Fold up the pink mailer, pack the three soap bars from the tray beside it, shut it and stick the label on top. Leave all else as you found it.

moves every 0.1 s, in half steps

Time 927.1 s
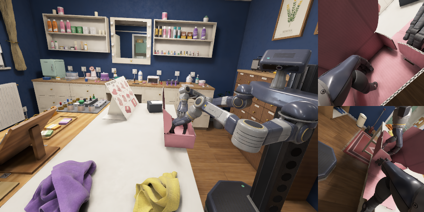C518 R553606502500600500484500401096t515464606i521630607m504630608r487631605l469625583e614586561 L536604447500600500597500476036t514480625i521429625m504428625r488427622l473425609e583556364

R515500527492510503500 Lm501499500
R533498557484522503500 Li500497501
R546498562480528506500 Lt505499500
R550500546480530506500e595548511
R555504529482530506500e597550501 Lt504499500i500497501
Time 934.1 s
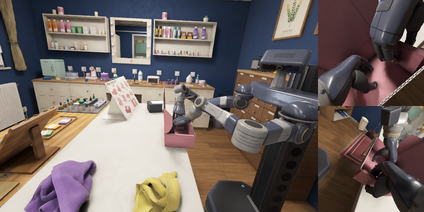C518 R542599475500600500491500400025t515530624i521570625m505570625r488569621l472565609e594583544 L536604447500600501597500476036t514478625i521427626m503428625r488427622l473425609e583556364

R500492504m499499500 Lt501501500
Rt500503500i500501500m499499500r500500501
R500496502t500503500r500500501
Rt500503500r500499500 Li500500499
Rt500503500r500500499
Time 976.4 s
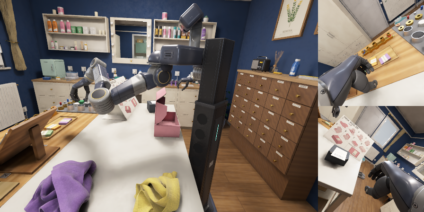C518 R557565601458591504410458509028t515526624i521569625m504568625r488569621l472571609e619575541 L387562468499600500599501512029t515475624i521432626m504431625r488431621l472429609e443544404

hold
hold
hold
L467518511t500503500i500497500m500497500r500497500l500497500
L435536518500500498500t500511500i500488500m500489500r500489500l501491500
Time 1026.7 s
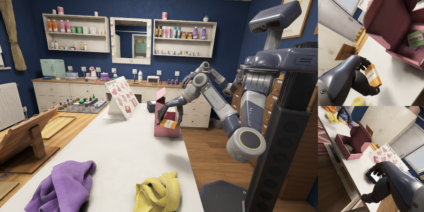C518 R565554556479598493416479449073t515502624i521590625m504591625r488591622l473592608e657555566 L522570420487598483592506462074t515494625i521405627m504405625r488409622l473408608e574560353

R438480461505490493500 L572486566500530500500e468496519
R438480461506490495500 L569488570500528500500e453494530
R440480459506490495500 L559492577500524500500e436490546
R442478457504492496500 L548496584498522500500e423488563
R444476457504494498500 L528502590498522500500e424486573
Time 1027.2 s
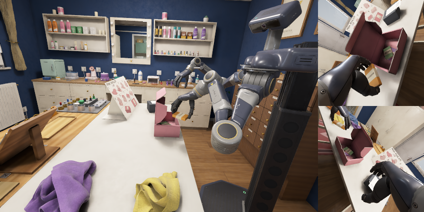C518 R548549545486599496420486441073t515502624i521590625m504591625r488591622l473591608e639544569 L538568440483597486580506440074t515494625i521405627m504405625r488409622l473408608e560557364

R446476457504494498500 L508508592498520498500e437488574
R446474455504494498500 L486518590498518498500e454490566
R446474455502494498500 L470526585498518500500e467494553
R447474453502496500500 L455534574498518500500e479496538
R447474453502498500500 L446540565498518500500
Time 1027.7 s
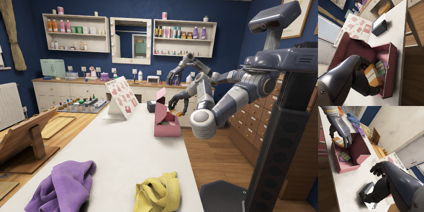C518 R533543534489599498423490437073t515502624i521590625m504591625r488591622l473591608e621534567 L533574464481597486568502427074t515494625i521405627m504405625r488409622l473408608e548555381

R447476453502498500500 L442550551498518498500
R449476452502498500500 L445560539498516498500
R447476453 L464562519498510500500
R445478453 L482558504e515520491
R445480453502500502500 L494546497
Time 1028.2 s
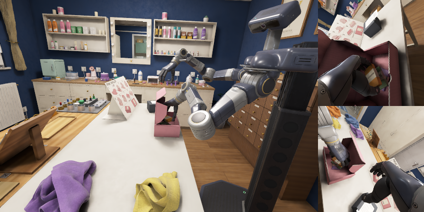C518 R518537521490599499424491436073t515502624i521590625m504591625r488591622l473591608e606525558 L522589473481597485559499419074t515494625i521405627m504405625r488409622l473408608e549558383

R452482456 L500534498
R471488473e470476475 L502524498
L500514498
R502498502 L502506500
hold
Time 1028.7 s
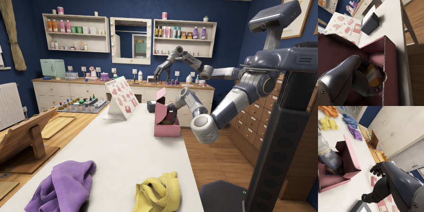C518 R510535515489599500424492435073t515502624i521590625m504591625r488592622l473591608e600521553 L521595473481597486559500420074t515494625i521405627m504405625r488409622l473408608e551561382

hold
hold
Lt500488500i500505501m500506500
Lt500496500i500502500m500502500
Lt500501500i500499500m500499500r500499500l500499500
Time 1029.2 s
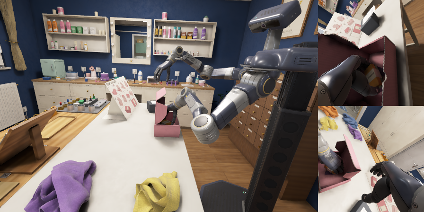C518 R510535515489599500424492435073t515502624i521590625m504591625r488592622l473591608e600521553 L522595473481597486559500420074t515494625i521405627m504405625r488409622l473408608e551561382

Lt500502500i500498500m500498500r500497500l500498499
Lt500503500i500497500m500497500r500496500l500497499
Lt500504500i500496499m500496500r500495500l500495498
Lt500509500i500495499r500494500l499493497
Lt500508500m500499500r500495500l499494497
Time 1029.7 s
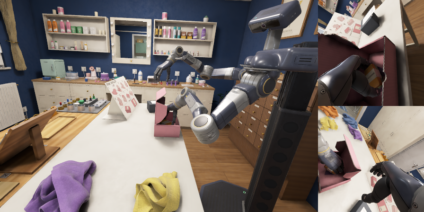C518 R510535515489599500424492435073t515502624i521590625m504591625r488592622l473591608e600521553 L522595473481597486559500420082t515498625i521401626m504401625r488404622l473404607e551561382

L502496500i500498499
L502476500i500502500l500498499
L502452500i500503500
L508436499l499498499
L518434496502500500500e477470508
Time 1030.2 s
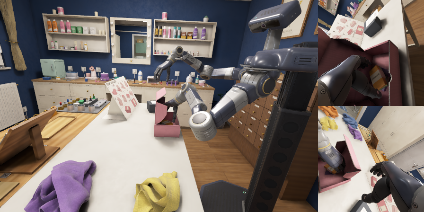C518 R510535515489599500424492435073t515502624i521590625m504591625r488592622l473591608e600521553 L522586473481597486559500420090t515506624i521401625m504401625r488400622l473400605e548557383

L545440484508498495500
L571448467513496491500
L582454454517496488500
L577458443519496486500e542522450
L560468426522494482500e570530427
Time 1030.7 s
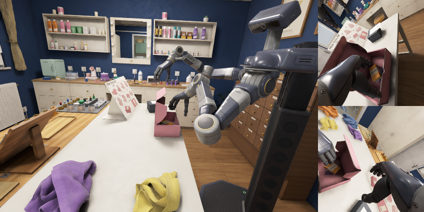C518 R510535515489599500424492435073t515502624i521590625m504591625r488592622l473591608e600521553 L539573464488599498562506421090t515506625i521401625m504401625r488400622l472402606e553559375

L540480412524494480500
L515496404522494480500
L493508402521496484500
L477516402521496486500
L467520405521494486500
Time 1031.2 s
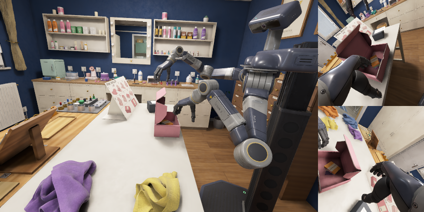C518 R510534515489599500424492435073t515502624i521590625m504591625r488592622l473591608e600521553 L542572440504598519567512426090t515506625i521401625m504401625r488400622l472402606e589572357

L454520418520494482500
L442516435524494482500e524502498
L424506463526494480500e477490494
L409494488526494480500e439480496
L402486505524494482500e422476499
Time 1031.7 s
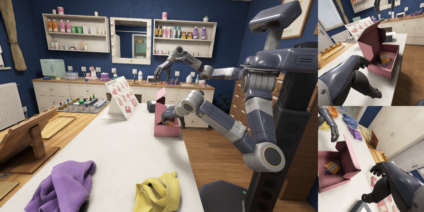C518 R510535515489599500424492435073t515502624i521590625m504591625r488592622l473591608e600521553 L524574426519589542573516433090t515506625i521401625m504401625r488400622l472402606e592572356

R502500498 L400484509525492484500e420474505
R500498476 L401484511525492484500e421474513
R493498450 L401484515525492484500e422474521
R490498439 L409492520526492482500e430482530
R490498437 L420502529528492479500e439488538
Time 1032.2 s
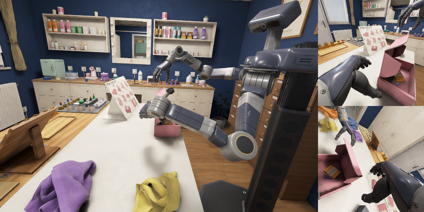C518 R509535508489599500424492435073t515502624i521590625m504591625r488592622l473591608e596520550 L500570430529574561579518441090t515506625i521401625m504401625r488400622l472402606e571565360

R490498437 L432516544530492479500e448498547
R492498436 L441526562530492481500e455506554
R492498438 L453538575528492479500
R492498438 L462542584526492480500
R492500436 L476544591524492482500
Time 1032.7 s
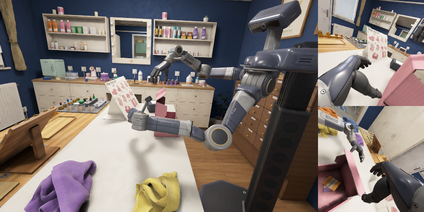C518 R505535489489599500424492435073t515502624i521590625m504591625r488592622l473591608e590519541 L481577448537545581586516452090t515506625i521401625m504401625r488400622l472402606e559566375

R492500436 L491544595523494484500
R492502438e476492462 L503542598521494486500
R492506438e481488464 L513540597521494486500
R494512438e480496462 L523538596517494486500
R497512442e483500463 L528534590513496491500
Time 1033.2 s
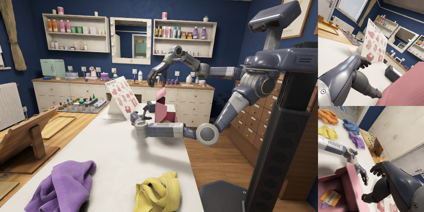C518 R502536473489599500424492435073t515502624i521590625m504591625r488592622l473591608e585517531 L481586471538524589590512458090t515506625i521401625m504401625r488400622l472402606e558572392

R499508464e488504475 L523520558508498495500
R501502488e497504488 L512506521
L504498502500498500500
hold
hold
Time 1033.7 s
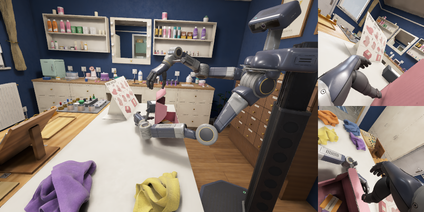C518 R501538467489599500424492435073t515502624i521590625m504591625r488592622l473591608e583517528 L484590481537518591591511460090t515506625i521401625m504401625r488400622l472402606e560575396

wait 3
R504498502
hold
hold
R510512501500498496500 L504498502
R518524502499498492500 L506498501
R520530502501500490500 L508498501
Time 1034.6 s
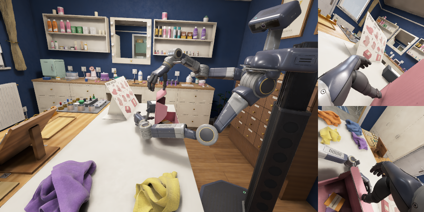C518 R503541467492600500424494435073t515502624i521590625m504591625r488592622l473591608e584519529 L484590482537518591591511460090t515506625i521401625m504401625r488400622l472402606e560575396

R520528502501500488500 L508498501
R518530500501500486500
R514532501499500486500
R510536501499500484500 Lt500501500
R504536502500500480500 Lt500502500
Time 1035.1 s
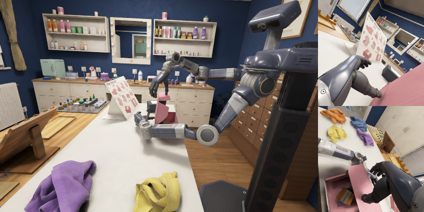C518 R507550467508600500424506435074t515502624i521590625m504591625r488592622l473591608e583522527 L485590481537518591591511460089t515504625i521401625m504401625r488400622l472402606e561575395

R500536500500500478500t500502501
R498534500500500478500 Lt500502499
R500522502501500486500 Lt501503499
Lt501503498
Rt499504500
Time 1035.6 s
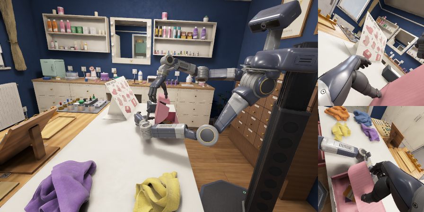C518 R507556467521598501426517435074t516501625i521590625m504591625r488592622l473591608e581521520 L485590482537518591591511460089t515505624i521401625m504401625r488400622l472402605e561575395

Lt500503499
Rt499504500
R502500500
R510506499t499504500 Lt501503500
R522520500498500498500e508514521
R532528501
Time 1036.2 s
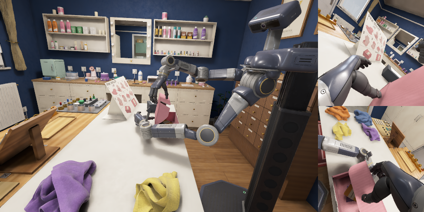C518 R509558467522598500426517435074t515502624i521590625m504591625r488592622l473591608e581522522 L485590482537518591591511460089t515505625i521401625m504401625r488400622l472401605e561575395

R536530501t500505500 Lt501504499
R538530501501500510500
R542530502500500522500
R542528502499500530500t500504501
R540526502497500534500
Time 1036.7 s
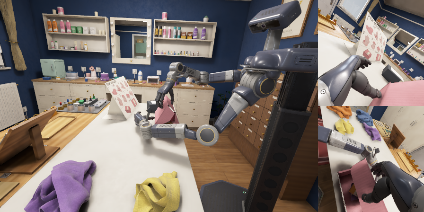C518 R518565467510600501424508435073t515503624i521591625m504591625r488592622l473591608e588532535 L485590482537518591591511460089t515505624i521401625m504401625r488400622l472401605e561575395

R532518501499498530500
Lt501505499
R506502499498500504500
Ri500499501
Rt499503500
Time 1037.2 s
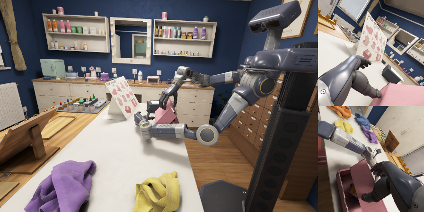C518 R522567467497600500424498435073t515503625i521591625m504591625r488592622l473592608e593537541 L485590482537518591591511460089t515505624i521401625m504401625r488400622l472401605e561575395

R508508501499500510500 Lt501505499
R520520500500500524500e531526529
R528528501499500534500t499503500
R530532501498498538500i501499500
R528532501497498536500
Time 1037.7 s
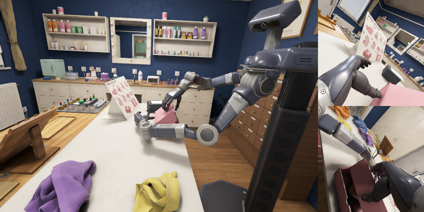C518 R525573467476597500426482435073t516503624i521591626m504591625r488592622l473592608e601545547 L485590482537518591591511461089t515505625i521401625m504401625r488400622l472401605e561575395

R524530500499500534500 Lt501506499
R520530500499500532500t498502500i500499499
R516530499499498528500
R512520499500498520500
R508508499t497503500i500499500 Lt502507498
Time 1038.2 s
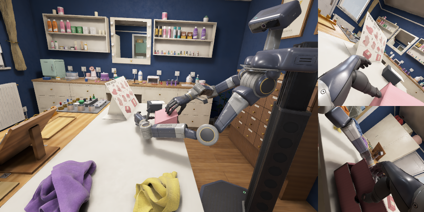C518 R529580467452588500433464435073t516503624i521591625m504591625r488592622l473592608e614560548 L485590482537518591591511461089t515505625i521401625m504401625r488400622l472401605e561575396

Re504502504
hold
Lt502507498
R500502500500500496500
R496508500500500482500i500498501
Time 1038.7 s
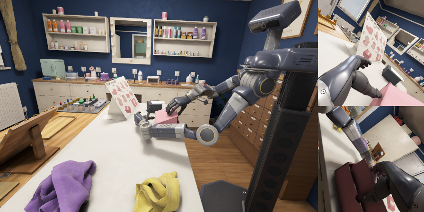C518 R529581467453588500433464435073t515503624i521591625m504591625r488592622l473592608e614560548 L485590482537518591591511461090t515505625i521401625m504401625r488400622l472401605e561575395

R498510498499498470500 Lt502507498
R502510500501498464500e456444504
R506508499501500462500
R508508499501500462500
R508510499501498468500i501496500 Lt501506498
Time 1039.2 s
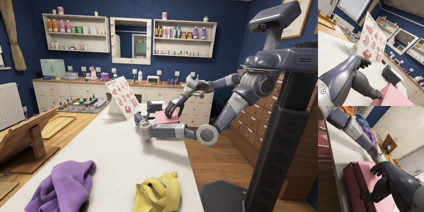C518 R531584467483599499425486435073t514503624i520592625m504591625r488592622l473592608e604549548 L485590482537518591591511460092t516508624i521401625m504401625r488400622l472401605e561575395

R506512499502498478500
R504512500501500488500 Lt500503499
R502508502501500494500 Lt500502500
R502506502502500496500 Lt500501500
Rt501499500 Lt499500500
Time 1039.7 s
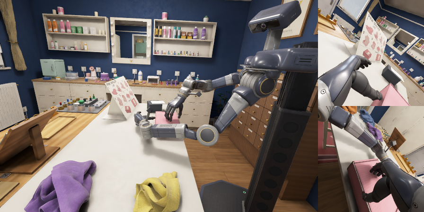C518 R531586467495600500424496435070t513505624i521590625m504591625r488592622l473592608e601547546 L485590482537518591591511460093t516509623i521401625m504401625r488400622l472401605e561575395

Rt502498500 Lt499499500
hold
Ri500499501 Lt499498501
R506490501t500509500i500491500m500491500r500492500l500491501 L496486498t500497501
R512470505t500512500i500488500m500488500r500488500l500487501 L483464493
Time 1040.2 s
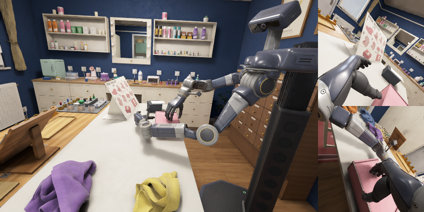C518 R532585467495600500424496435062t515508624i521584626m504586625r488587622l473586610e601547546 L484588481537518591591511460091t515507624i521401625m504401625r488400622l472401605e560575395

R512456525496500504500t500512500m500488500r500488500l500488500e515484527 L482444484494504505500
R507454558491498511500t500511500i500488500m500488500r500488500l500490500 L499438472487508511500e478472462
R500462584485500515500t500510500i500495500m500489500r500489500l500496500 L515444466479512516500
R490470593482502520500i500494500m500495500r500495500l500495500 L521454466476514518500
R485480596482506522500t500503500i500497500m500497500r500496500 L521464470474516520500
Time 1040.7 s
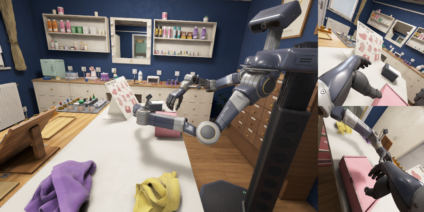C518 R531575485482598489425479437033t515523624i521572626m504571625r488572622l473574609e614548557 L485575473542537583585515450090t515506624i521401625m504401625r488400622l472401605e556568386

R481488596480508524500 L521470470474516520500
R483494594480510526500t501510497i499493498m500496499 L522474472476516518500
R488500591480510526500t500504499i500497499m500499500e574548501 L522478472476516518500
R496506591482512526500t500499500i500501500 L524482474476516520500
R506512590482514528500 L526484474474514520500
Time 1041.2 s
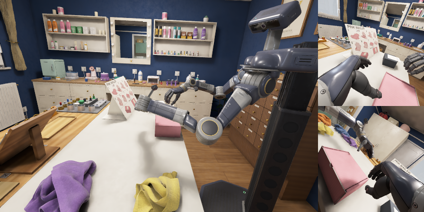C518 R527574508460589476428454449025t515528623i521567625m504569625r488570622l473573609e635562558 L490571466544561567575516436090t515506624i521401625m504401625r488400622l472401605e553561378

R516518587482514528500 L526488474474514520500
R522520586482514526500 L528492475476516518500e492470475
R524522586484514526500 L530494477476516518500
R524524588486514527500 L530496477474516520500
R522524588486516527500e525538443 L534496477474516520500
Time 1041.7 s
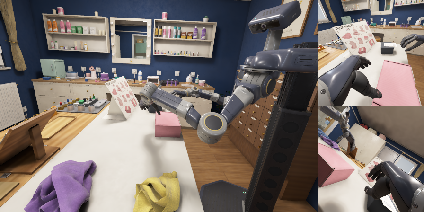C518 R531580534434568470439427470030t515524624i521569625m504569625r488570622l473573609e652580543 L498570457537584541561511422090t515506624i521401625m504401625r488400622l472401605e552554370

R520522591486516525500 L534496479476514518500
R519522593488516523500 L536498479476514518500
R517524593492516521500 L536498481476516518500
R508522592494516521500 L538498480474516518500
R496522589496516518500e473492515 L541496482474516520500e498470480
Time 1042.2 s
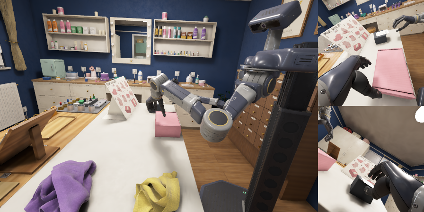C518 R534585559417550476452413486030t515524624i521569625m504569625r488570622l473572609e652584535 L507570451524596515549501413090t515506624i521401625m504401625r488400622l472401605e553548365

R492516567497512514500e476488520 L543498482476516520500e500470480
R497508532499506506500 L543500482476514518500
L543500482474514518500
L545500482474516518500
L535500489481512514500
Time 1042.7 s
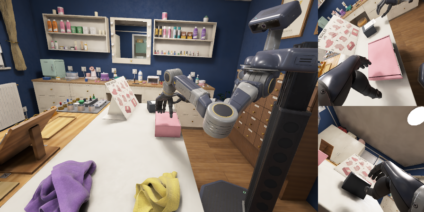C518 R533587566414546479456411489030t515524624i521569625m504569625r488570622l473572609e649583538 L517570446508599491538489408090t515506624i521401625m504401625r488400622l472401605e553541360

L518500494491506507500
hold
L500500500500500500500
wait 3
R502498498
hold
